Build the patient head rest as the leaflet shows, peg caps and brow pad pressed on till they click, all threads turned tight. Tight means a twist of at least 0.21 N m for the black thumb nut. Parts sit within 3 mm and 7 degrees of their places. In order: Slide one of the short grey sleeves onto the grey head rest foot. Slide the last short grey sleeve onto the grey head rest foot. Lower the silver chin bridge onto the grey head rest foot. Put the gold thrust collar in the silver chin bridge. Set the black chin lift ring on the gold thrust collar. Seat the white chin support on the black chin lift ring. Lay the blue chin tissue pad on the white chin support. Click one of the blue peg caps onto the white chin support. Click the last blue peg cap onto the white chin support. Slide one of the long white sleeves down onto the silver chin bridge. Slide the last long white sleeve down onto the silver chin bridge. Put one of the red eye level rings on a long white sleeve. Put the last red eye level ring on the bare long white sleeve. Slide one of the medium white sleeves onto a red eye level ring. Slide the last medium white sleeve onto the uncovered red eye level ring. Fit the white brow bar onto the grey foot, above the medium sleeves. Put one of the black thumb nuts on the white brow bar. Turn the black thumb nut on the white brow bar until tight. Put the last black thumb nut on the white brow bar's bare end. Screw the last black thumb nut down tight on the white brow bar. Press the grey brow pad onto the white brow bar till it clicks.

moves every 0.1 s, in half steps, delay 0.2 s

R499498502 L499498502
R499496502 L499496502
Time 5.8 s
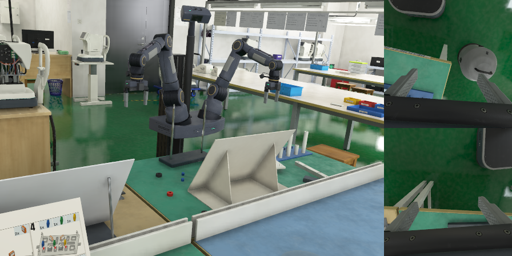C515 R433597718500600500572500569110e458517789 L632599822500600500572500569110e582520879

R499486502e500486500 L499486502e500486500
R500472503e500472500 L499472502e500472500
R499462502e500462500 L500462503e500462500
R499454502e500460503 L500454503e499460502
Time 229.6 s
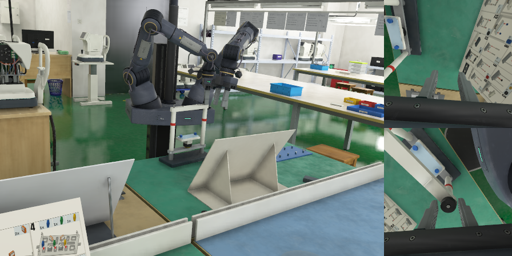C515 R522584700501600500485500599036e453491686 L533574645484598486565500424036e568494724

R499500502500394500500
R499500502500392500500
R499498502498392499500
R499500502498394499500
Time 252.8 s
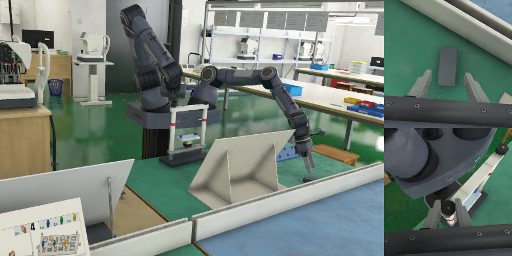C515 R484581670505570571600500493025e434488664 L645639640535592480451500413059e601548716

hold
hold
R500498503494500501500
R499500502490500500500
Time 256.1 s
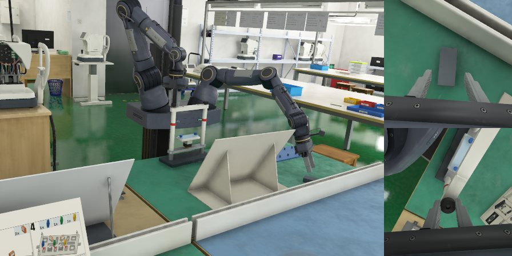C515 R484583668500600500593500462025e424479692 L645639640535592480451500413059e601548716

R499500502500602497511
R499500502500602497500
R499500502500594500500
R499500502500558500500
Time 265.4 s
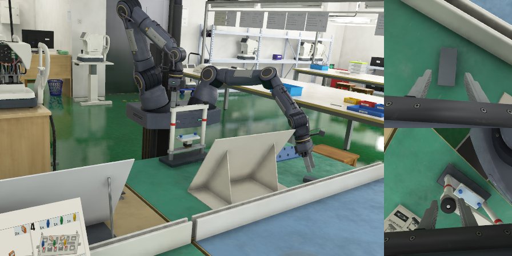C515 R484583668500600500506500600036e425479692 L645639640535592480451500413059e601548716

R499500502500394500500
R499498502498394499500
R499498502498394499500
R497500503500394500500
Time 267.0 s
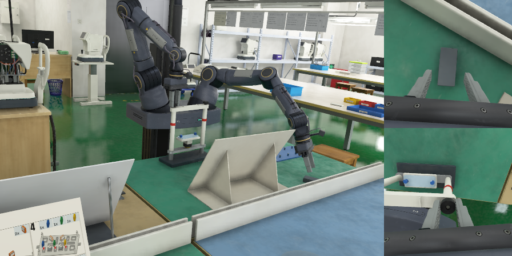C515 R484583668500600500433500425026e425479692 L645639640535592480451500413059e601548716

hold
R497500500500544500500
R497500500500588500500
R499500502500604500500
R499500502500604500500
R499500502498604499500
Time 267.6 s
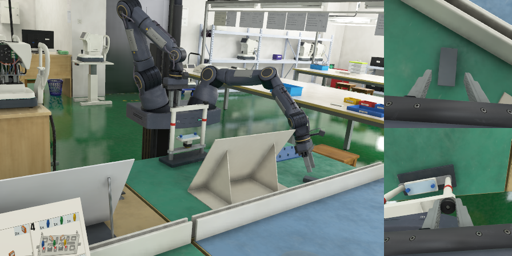C515 R484583668500600500413500451026e425479692 L645639640535592480451500413059e601548716

R499500502498606499500
R499500502501606498500
R499500502501606498500
R499500502498604499500
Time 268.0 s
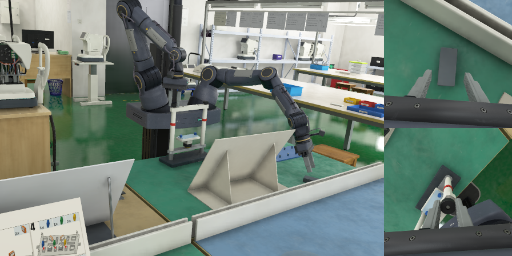C515 R484583668500600500404500527026e425479692 L645639640535592480451500413059e601548716

R499500502498608499500
R499500502500606500500
R500500500500606500500
R500500500498606499500
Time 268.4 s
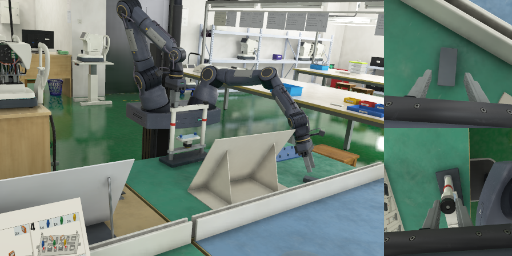C515 R484583668500600500453500588026e425479692 L645639640535592480451500413059e601548716

R500500500498604499500
R500498500500604500500
R500498500500606500500
R500498500498606499500
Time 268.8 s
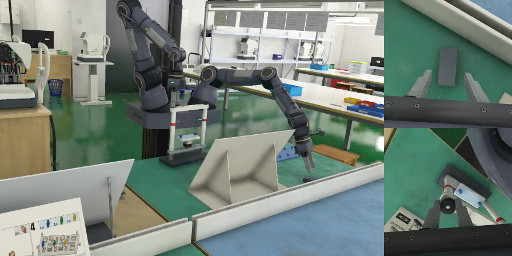C515 R484583668500600500530500595026e425479692 L645639640535592480451500413059e601548716

R500498500498606499500
R500498500498606499500
R498498499498606499500
R498498499500606500500
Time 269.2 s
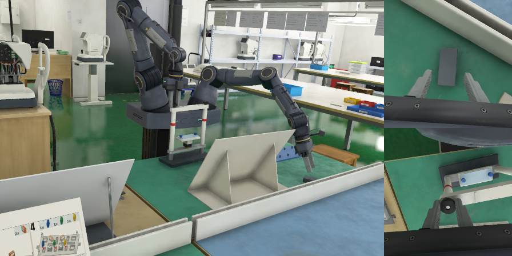C515 R484583668500600500589500546026e425479692 L645639640535592480451500413059e601548716

R498498499500606500500
R498498499498606499500
R498498499498604499500
R498498499498604499500
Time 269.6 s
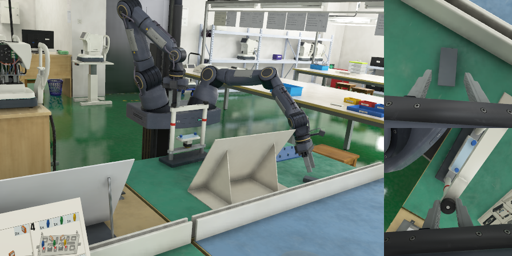C515 R484583668500600500595500467026e425479692 L645639640535592480451500413059e601548716

R498498499498608499510
R497498500498608499500
R497498500498596499500
R497498500500562500500
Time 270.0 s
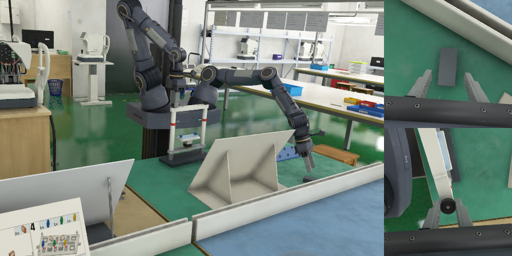C515 R484584668500600500542500409026e425479692 L645639640535592480451500413059e601548716

R497498500500514500500
R499500502500460500500
R499500502498416499500
R499500502498398499500
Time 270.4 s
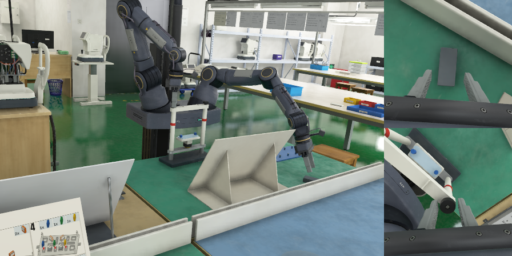C515 R484583668500600500499500400036e425479692 L645639640535592480451500413059e601548716

R499498502499392502500
R499498502499396502500
R499498502500396500500
R497500503500396500500
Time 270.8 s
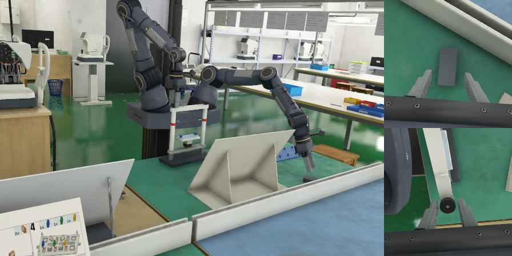C515 R484583668500600500565500424036e425479692 L645639640535592480451500413059e601548716

R499500502500394500500
R499500502500394500500
R499498502500392500500
R499498502499392502500
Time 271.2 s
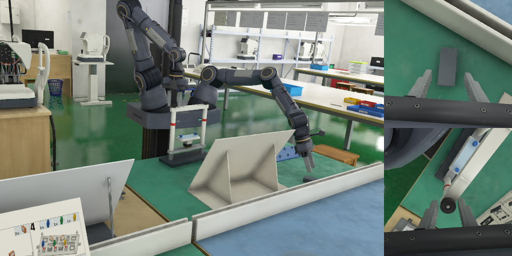C515 R484583668500600500600500491036e425479692 L645639640535592480451500413059e601548716

R497498500499394502500
R497500500500396500500
R499500502500396500500
R499498502500394500500
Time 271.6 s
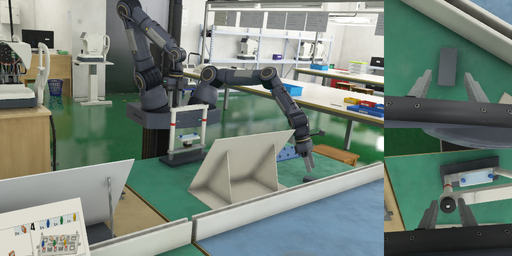C515 R484583668500600500575500566036e425479692 L645639640535592480451500413059e601548716

R499498502500396500500
R499500502500394500500
R499500502499392502500
R499498502498394499500
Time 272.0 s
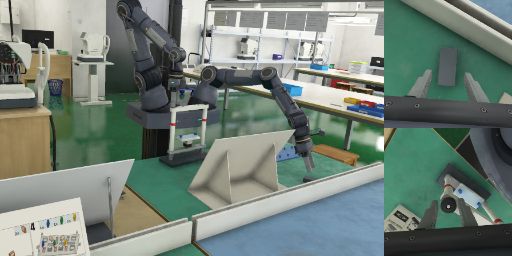C515 R484583668500600500506500600036e425479692 L645639640535592480451500413059e601548716

R499498502500394500500
R497500503500394500500
R499500502500396500500
R499498502498396499500
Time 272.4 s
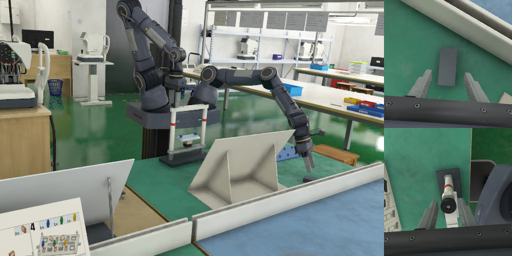C515 R484583668500600500432500573036e425479692 L645639640535592480451500413059e601548716

R499498502498396499500
R497500503499394502500
R499500502499396502500
R499498502500396500500
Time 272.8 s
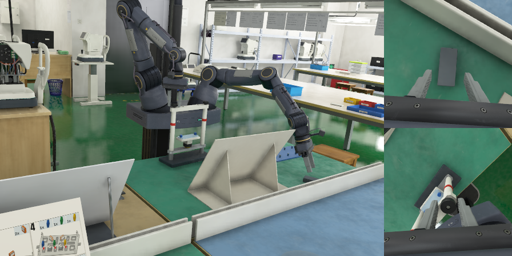C515 R484583668500600500400500502036e425479692 L645639640535592480451500413059e601548716

R497498500500404500464
R497500500500438500500
R499502502
hold
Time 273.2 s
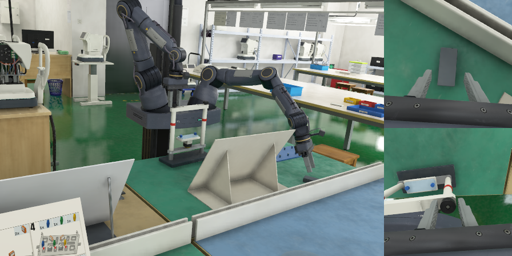C515 R484583668500600500427500432036e425479692 L645639640535592480451500413059e601548716

R497500500500500500500
hold
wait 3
R497500500500544500500
R497500500500590500500
